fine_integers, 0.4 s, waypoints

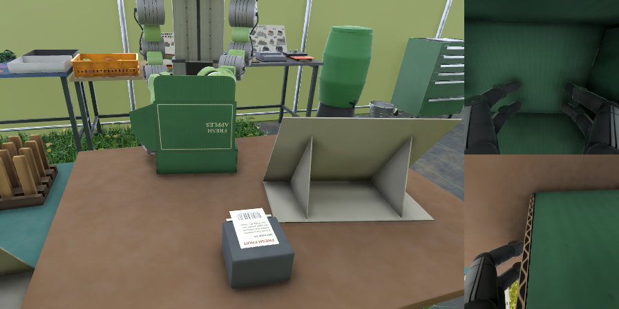R 605 -114 18, 56 1 -83, -1 100 0, 6, tips 18 -12 126, 18 9 125, -18 10 126, -18 -12 127. L 618 51 18, 21 0 -98, -2 100 -1, 68, tips 18 42 142, 18 -42 142, -18 -41 143, -18 41 142. Base. Camera 1497 43 486, -89 8 -45, 7 100 3
60539,-11446,1825,-161,25435,51,584,1843,-1241,12596,1842,943,12458,-1842,958,12607,-1842,-1224,12687,61847,5148,1761,-359,29312,-43,6788,1832,4172,14236,1842,-4216,14220,-1842,-4068,14299,-1842,4089,14238,0,0,0

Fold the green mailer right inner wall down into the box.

60262,-11529,2684,-167,25639,61,889,1843,-1448,12617,1842,1148,12506,-1842,1163,12646,-1842,-1421,12718,61698,5376,159,-341,29342,13,5291,1871,3977,14344,1842,-3996,14357,-1842,-4058,14307,-1842,4050,14270,-8,-1,-2
